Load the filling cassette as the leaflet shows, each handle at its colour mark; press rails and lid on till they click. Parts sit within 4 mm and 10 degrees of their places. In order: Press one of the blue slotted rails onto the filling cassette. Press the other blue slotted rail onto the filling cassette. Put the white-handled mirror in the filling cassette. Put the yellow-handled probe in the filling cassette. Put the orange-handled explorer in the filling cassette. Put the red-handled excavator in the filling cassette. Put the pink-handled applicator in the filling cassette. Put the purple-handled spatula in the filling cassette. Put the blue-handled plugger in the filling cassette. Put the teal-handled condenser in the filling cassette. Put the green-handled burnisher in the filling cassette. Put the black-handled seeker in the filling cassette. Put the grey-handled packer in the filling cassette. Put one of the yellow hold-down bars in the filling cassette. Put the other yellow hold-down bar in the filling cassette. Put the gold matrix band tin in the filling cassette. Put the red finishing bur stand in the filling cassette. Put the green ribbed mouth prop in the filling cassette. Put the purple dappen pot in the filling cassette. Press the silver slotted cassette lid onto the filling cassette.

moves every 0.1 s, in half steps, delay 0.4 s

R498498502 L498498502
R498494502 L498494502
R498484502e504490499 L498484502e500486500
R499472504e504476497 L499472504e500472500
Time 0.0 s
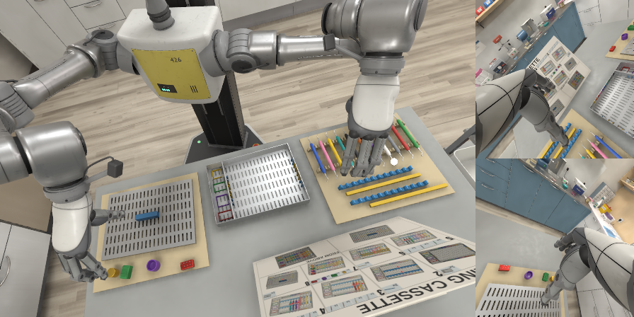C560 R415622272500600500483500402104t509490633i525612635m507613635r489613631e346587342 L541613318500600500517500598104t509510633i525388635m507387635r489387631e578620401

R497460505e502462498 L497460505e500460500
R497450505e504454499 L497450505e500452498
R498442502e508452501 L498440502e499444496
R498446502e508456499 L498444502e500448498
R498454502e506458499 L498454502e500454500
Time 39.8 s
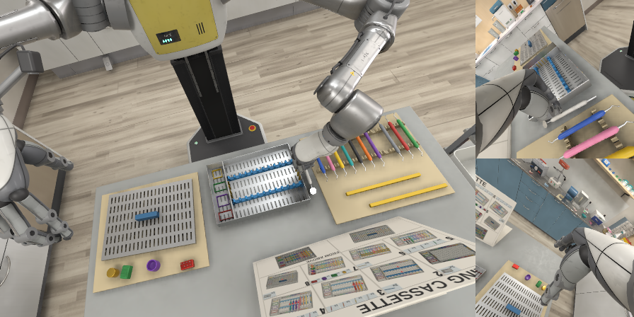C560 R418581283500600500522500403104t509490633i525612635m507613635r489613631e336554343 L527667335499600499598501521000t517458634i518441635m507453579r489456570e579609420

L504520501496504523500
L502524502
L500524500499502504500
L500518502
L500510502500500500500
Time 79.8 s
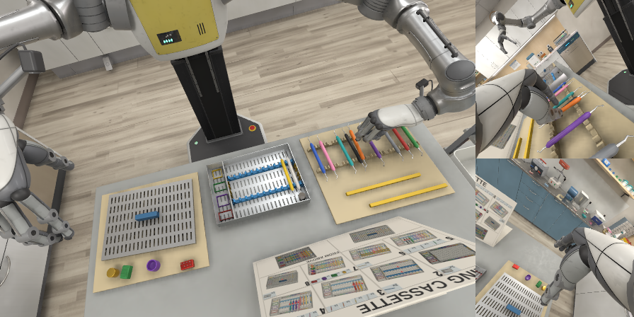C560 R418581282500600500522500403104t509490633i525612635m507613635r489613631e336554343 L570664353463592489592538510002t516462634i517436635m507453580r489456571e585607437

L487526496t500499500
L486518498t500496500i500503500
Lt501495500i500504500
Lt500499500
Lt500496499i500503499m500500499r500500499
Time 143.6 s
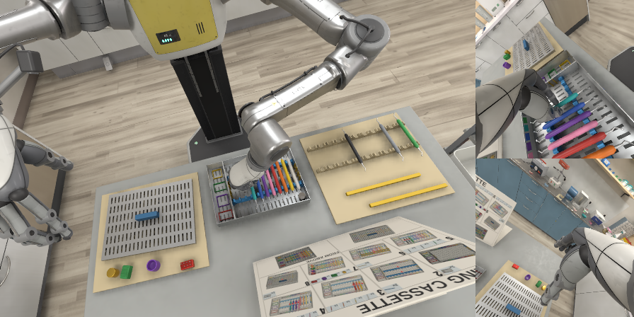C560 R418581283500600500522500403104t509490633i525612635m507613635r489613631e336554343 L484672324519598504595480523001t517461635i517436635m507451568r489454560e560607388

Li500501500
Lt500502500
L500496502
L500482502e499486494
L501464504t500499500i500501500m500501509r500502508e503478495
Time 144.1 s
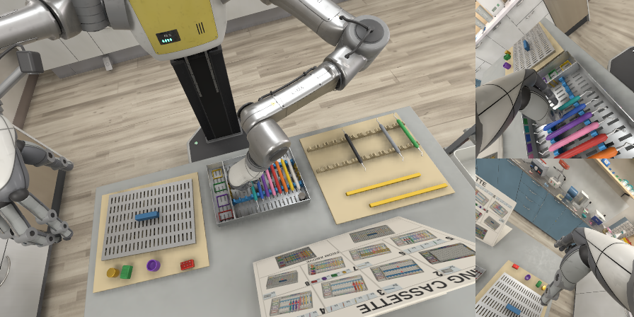C560 R418581282500600500522500403104t509490633i525612635m507613635r489613631e336554343 L483671324519598504595481523007t516465635i517434636m507452568r489454560e559607387

L518458509t500497499i500502499m499501512r500503511e513472504
L541464515500500502500t501492498i501506498m499501508r500502508
L573476522t500497500i500501500m500500505r500500504
L597492530500500502500t500498500i500501500m500500501
L607500532500500502500t500496499i501504499m500500498r500500498
L607502534500500502500t500501500i500498500m500500501r500500501
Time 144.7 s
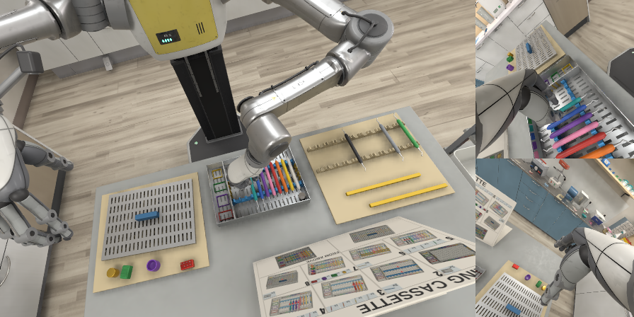C560 R418581282500600500522500403104t509490633i525612635m507613635r489613631e336554343 L486665325519598504595481523004t516465634i517436635m507453578r489457569e563602389

L605500532500500502500t500499500i500499500m500500501r500500501
L605500532500500502500t500496499i500502499m500500499r500500499
L607500532500500502500t500494498i500506498m500500496r500500497
L607502532500500502500t500495499r500500497e528474558
L607500532500500502500t499498499i500502500m500500497r500500497
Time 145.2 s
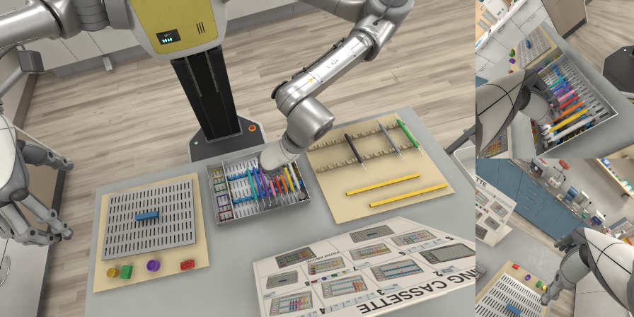C560 R418581283500600500522500403104t509490633i525612635m507613635r489613631e336554343 L511664332517599503596483523000t517460633i518438634m507453579r489456570e577597407

L605500532t499498499m500500497r500500497
L605500532500500502500t499506502i499495502m500500503r500500503
L605500532i499494502m500500506r500500505
L605500532500500502500
L605500532500500502500
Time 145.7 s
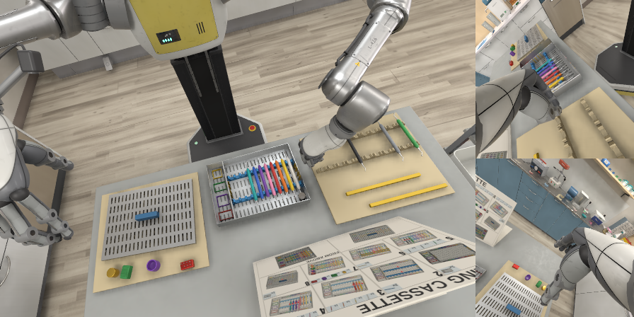C560 R418581283500600500522500403104t509490633i525612635m507613635r489613631e336554343 L541664341514599503596486523000t518456632i518442634m507453575r489456566e584591424

L605502532e505488517
L605500532500500502500
L605498532
L605498532
L605500532500500500500
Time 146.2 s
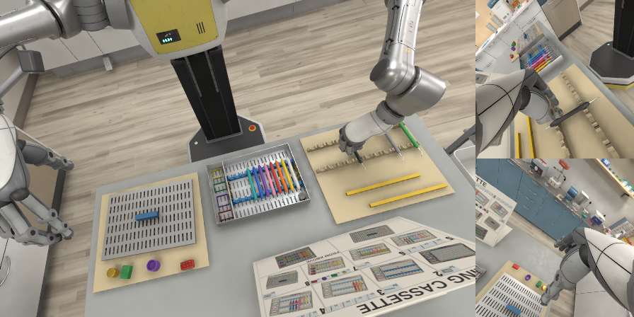C560 R418581283500600500522500403104t509490633i525612635m507613635r489613631e336554343 L569665349511599502597489523001t516462634i517436635m507453581r489456571e587587434

L603500533500500502500
L588500527
L569500522
L539500513e496508476
L515498505e495502485
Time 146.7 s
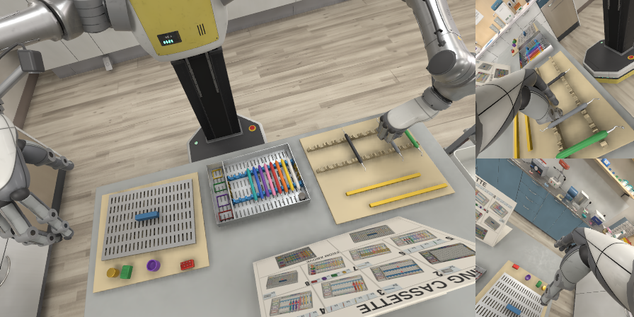C560 R418581283500600500522500403104t509490633i525612635m507613635r489613631e336555343 L594665357509600502597491523001t516462634i517436635m507453581r489456571e587588437

Le496498489
hold
L496498501500500500500
hold
hold
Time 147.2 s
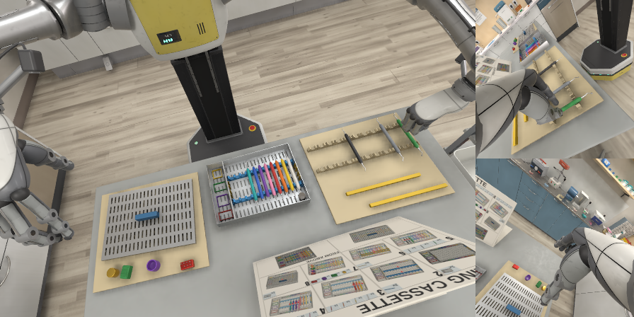C560 R418581283500600500522500403104t509490633i525612635m507613635r489613631e335554343 L607666360509600502597491523001t516462634i517436635m507453581r489456571e587589434

hold
hold
L494496503
L494496503
hold
hold
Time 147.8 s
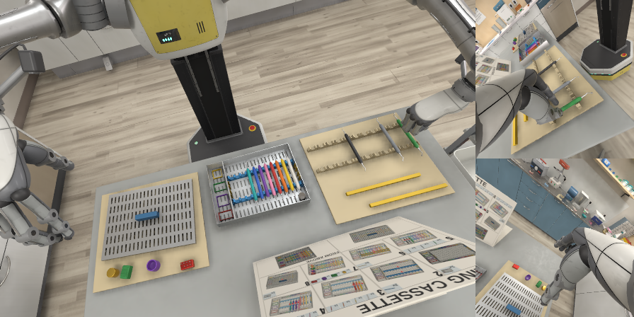C560 R418581283500600500522500403104t509490633i525612635m507613635r489613631e335554343 L607666360509600502597491523001t516462634i517436635m507453581r489456571e587589434

L498508502
L498520502
L498528502
L498526500t500497500i500502500
L498516500t501494500i501505500
L496506503
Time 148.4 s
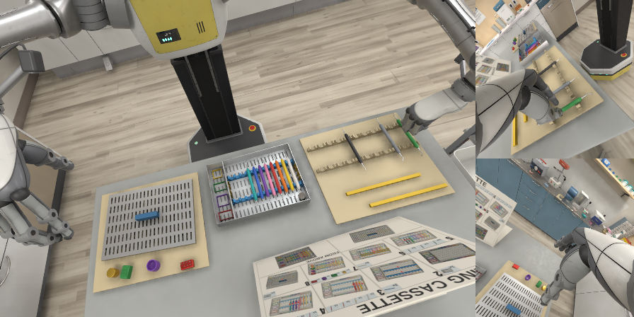C560 R418581283500600500522500403104t509490633i525612635m507613635r489613631e335554343 L607668361508600502597491523001t516462634i517436635m507453581r489456571e587590434

Lt500497499i500502499
L496500503t501493497i501506497m500500498r500500499
Lt501490496i501509496m500500496r500500497
Lt501490497
Lt501491497i501508498m500500497r500500497
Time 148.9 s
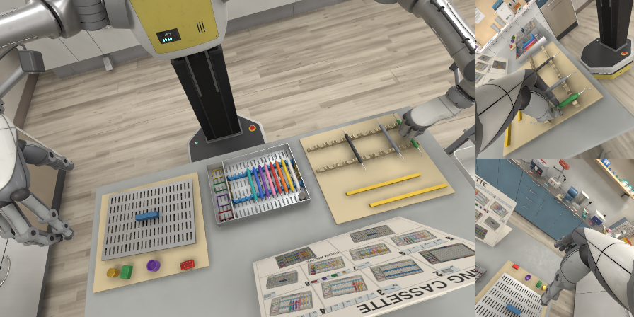C560 R418581283500600500522500403104t509490633i525612635m507613635r489613631e335554343 L607672360509600502597491523000t517460635i517438636m507453581r489456571e586593433

Lt501491497i501507498m500500497r500500497
Lt501493498i501506498
Lt500498499i500502499m500500501r500500501
Lt500501500i500500499
L498500502i500499500r500500502
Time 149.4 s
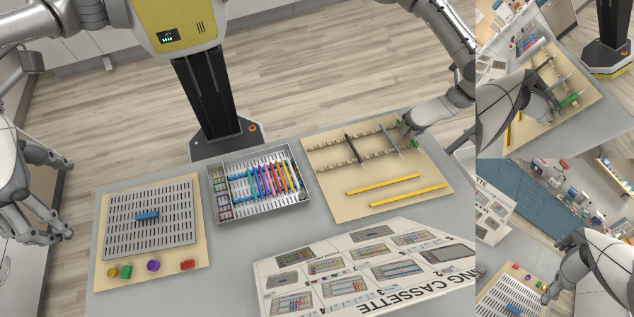C560 R418581283500600500522500403104t509490633i525612635m507613635r489613631e336554343 L607672360509600502597491523000t517460634i517439635m507453576r489456567e586593433

L498502502t500498499m500500504r500500504
Lt501493498i501505499m500501502r500500502
Lt501490497i501509497m500500497r500499497
Lt501491498m500500496r500500497
Lt500492498m500500497r500500497
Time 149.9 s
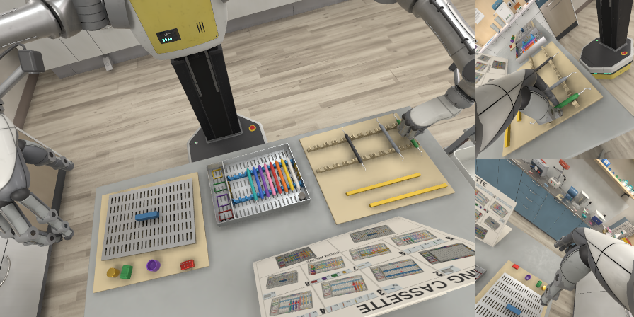C560 R418581283500600500522500403104t509490633i525612635m507613635r489613631e335554343 L607672360509600502597491523001t517462634i517437635m507453578r489456569e586593433

Lt500492498m500500497r500499497
Lt500492498i501507498m500500497r500499497
Lt500492498m500500497r500499497
Lt500492498m500500497r500499497
hold
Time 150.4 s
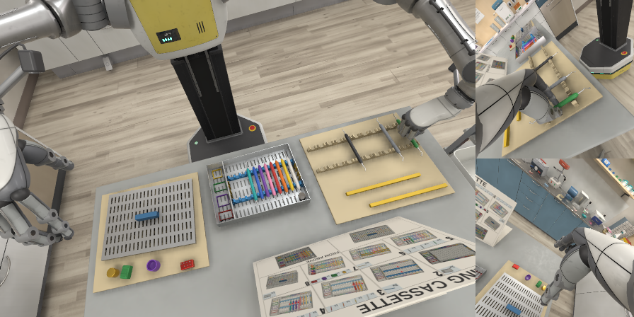C560 R418581283500600500522500403104t509490633i525612635m507613635r489613631e335554343 L607672360509600502597491523000t517460634i517438635m507453575r489456566e586593433

L496492501t500492497m500500497r500499498
L496484501
L496472503t500492497m500499498
L494464501
L479458496
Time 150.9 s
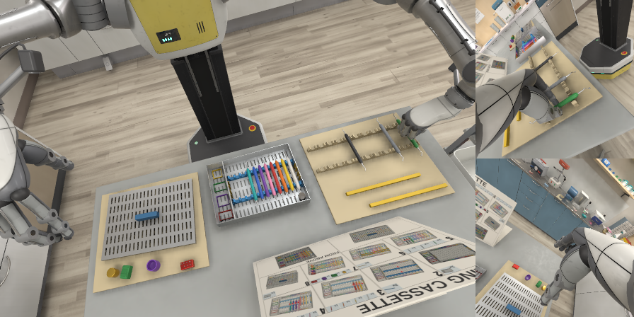C560 R418581283500600500522500403104t509490633i525612635m507613635r489613631e335554343 L607672360509600502597491523000t517460634i517438635m507452571r489454562e586593433

L457460489
L430474482500500498500
L409490477e502488502
L396498474502500498500
L394500472t500493498i501508497r500500499
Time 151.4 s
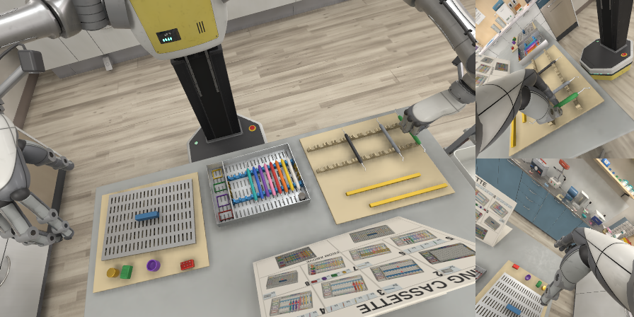C560 R418581283500600500522500403104t509490633i525612635m507613635r489613631e335554343 L605665360509600502597491523000t517460634i517438635m507451568r489453561e587588436

L396498472
L396500474500498500500
L394500474500498498500
L394500472e492512467
L394500472498500498500e491512463
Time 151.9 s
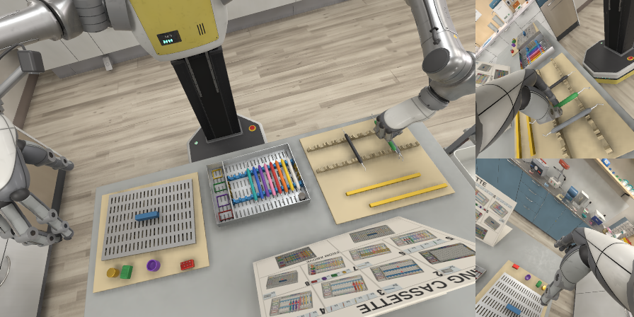C560 R418581282500600500522500403104t509490633i525612635m507613635r489613631e336554343 L581663353511599503597488523000t517460634i517438635m507451568r489453560e587586436

L396500472e488514457
L396502474500500498500
L398498473
L396500474500500498500t500492498
L396498472t500492498
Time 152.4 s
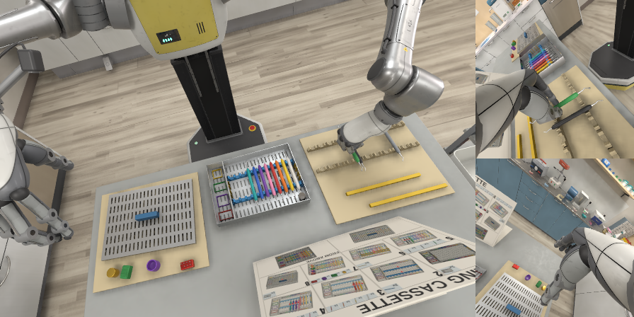C560 R418581283500600500522500403104t509490633i525612635m507613635r489613631e336554343 L554664345513599504596486524000t517460634i517438635m507451568r489454560e586589429

L396500474500500498500t500492498
L396500474t500492498e468520435
L396500474500500498500t500492498
L398500473t500492498
L396500474500500498500t500492498
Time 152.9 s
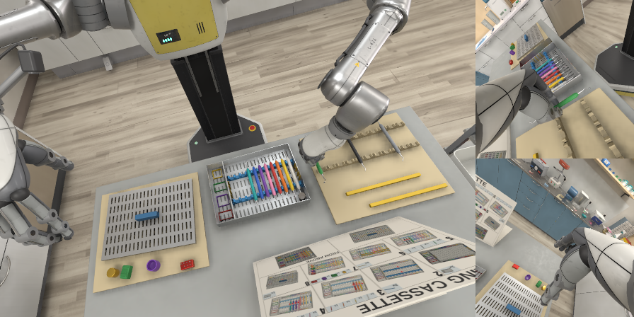C560 R418581283500600500522500403104t509490633i525612635m507613635r489613631e336554343 L527664337515599504596484524000t517460634i517438635m507451568r489454560e580595414

L396500474t500492497
L398500473498500498500t500492497
L400500473498500498500t500492497
L415498478t500493498
L436498485t500493498
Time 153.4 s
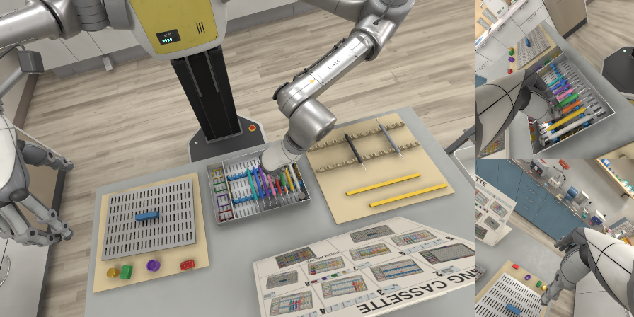C560 R418581282500600500522500403104t509490633i525612635m507613635r489613631e336554343 L501665329517598505595482524000t517460635i517438635m507451568r489454560e569600397

L466500494t500493498
L490500500500500500500t500492498
Lt500492498
Lt500492498
L500498502498500500500t500492498
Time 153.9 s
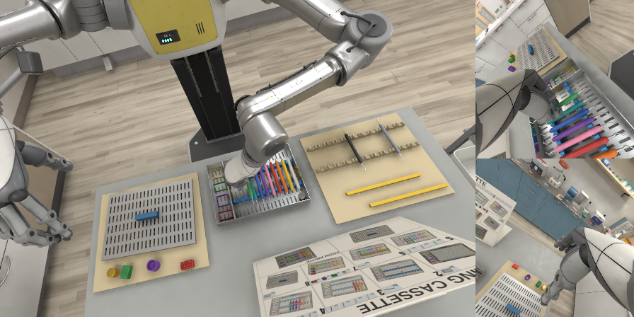C560 R418581282500600500522500403104t509490633i525612635m507613635r489613631e336554343 L479665323519598505595481524000t517460634i517438635m507451568r489454560e558604384

Lt500492498
L500506502t500492497
L502520502500502500500t500492497
L503530504t500496499i501504499
L501530504t500500501i500501500e494512499
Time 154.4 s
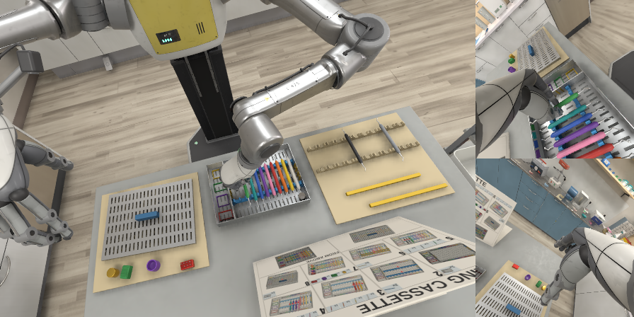C560 R418581282500600500522500403104t509490633i525612635m507613635r489613631e336554343 L479665323519598504595481524000t517460635i517438635m507451568r489454560e558604384

L500520502t500501500i500499500
hold
L498500502t500501500i500499500
L494496501t500502500i500499500
L494494501t499504500i499497500
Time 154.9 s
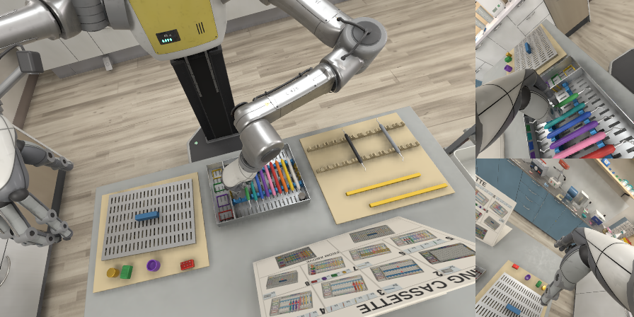C560 R418581282500600500522500403104t509490633i525612635m507613635r489613631e336554343 L479671323519598505595481523001t517461635i517437635m507451568r489454560e557607385

Li500498500
Li500500499
Lt500501500i500501500m500500502r500501502
Li499500500m500502504r500501505
Li500499501m500501504r500501507
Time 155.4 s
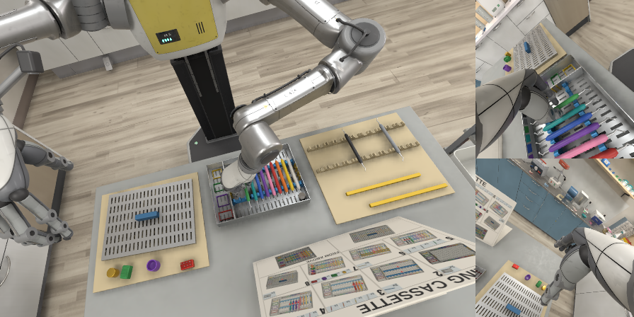C560 R418581282500600500522500403104t509490633i525612635m507613635r489613631e336554343 L478671323519598504595481523005t516464635i517434635m507451568r489454560e556607384

Li500499500m499501507r500501506
L503500504r500501505
Lm499499504r500501504
Lm500500502r500501503
Lm500500502
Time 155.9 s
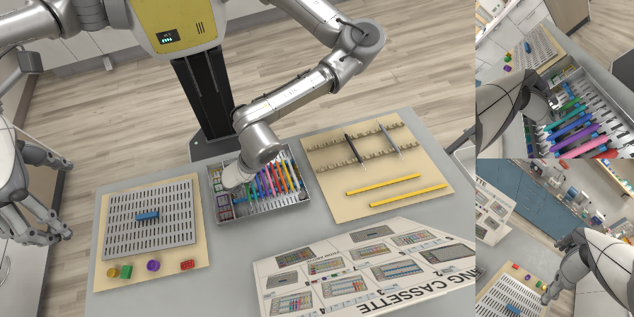C560 R418581282500600500522500403104t509490633i525612635m507613635r489613631e335554343 L478671323519598504595481523006t516466635i517434636m507453573r489455567e556607384

Lm500500502
L500496502m500500502
L500480502
L505462503t501497500i500501500m500500501
L522458510498500502500t500498500i499500500
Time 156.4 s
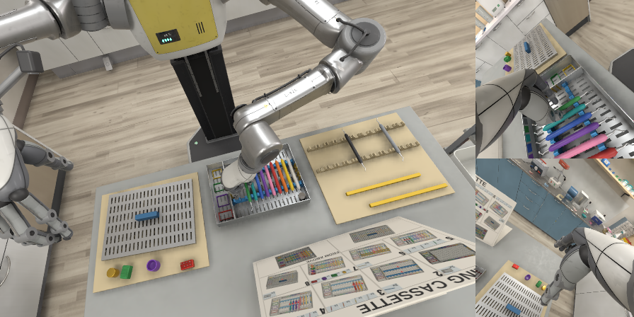C560 R418581282500600500522500403104t509490633i525612635m507613635r489613631e335554343 L479671323519598504595481523006t516466635i517433635m507453578r489456571e557607384

L546466516499500506500t500494498i500504499m500500499r500500499
L576480525499500508500t500499500i500501500m500500501r500500501
L597494532498500511500i500499500m500500501
L606502534498500511500t500497499i500502499m500500499r500500499
L606504534498500511500t501492498i501507498m500500496r500500497
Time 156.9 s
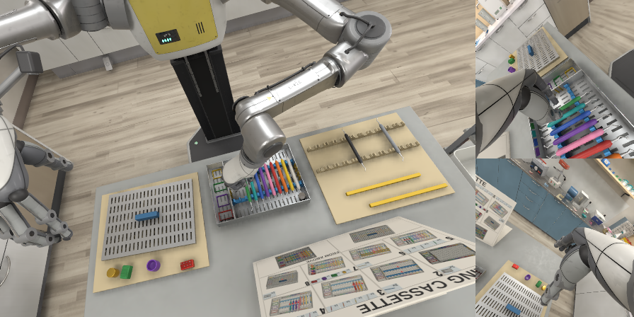C560 R418581282500600500522500403104t509490633i525612635m507613635r489613631e335554343 L485663325516599503596484523001t517461634i517435635m507453579r489456571e561603388

L604502535500500510500t501492497
L603502533500500510500t500495499m500500497r500500497e541480570
L605502532498500511500t499507502i499494502m500500503r500500502
L606502534498500511500t499506502i499495502
L604502535500500510500t499500500i500501500m500500502r500500502
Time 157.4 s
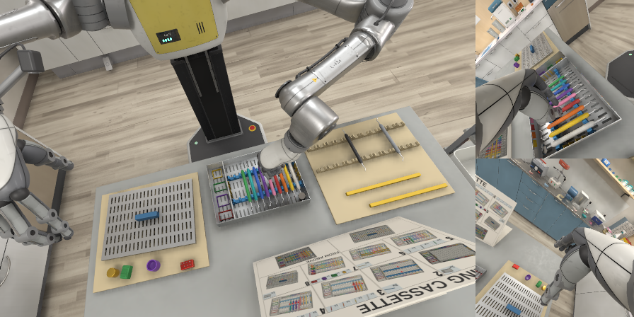C560 R418581283500600500522500403104t509490633i525612635m507613635r489613631e335554343 L509664332507600501597492524000t518456632i518440633m507453577r489456569e577600408

L603502533500500510500t500502501i500500501m500500501r500500501
L603502533498500511500
L603502533498500511500e511492541
L602502535500500510500t500502500e508494533
L599502533500500510500e505496519
